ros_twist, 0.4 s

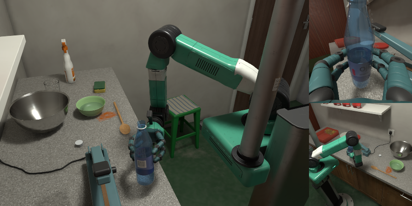R 115 413 138, -85 53 -2, 53 85 -9, 54, tips 18 -36 146, 18 34 146, -18 34 146, -18 -36 146. Camera -466 581 710, 80 -28 -52, -33 -94 0

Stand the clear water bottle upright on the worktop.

twist: {linear: {x: -0.120, y: -0.006, z: -0.064}, angular: {x: 0.03, y: -0.31, z: 0.38}}
gripper: {position: 0.039}
thumb: {thumb_x: 0.000, thumb_y: 0.000, thumb_z: 0.000}
index: {index_x: 0.000, index_y: 0.000, index_z: 0.000}
middle: {middle_x: 0.000, middle_y: 0.000, middle_z: 0.000}
ring: {ring_x: 0.000, ring_y: 0.000, ring_z: 0.000}
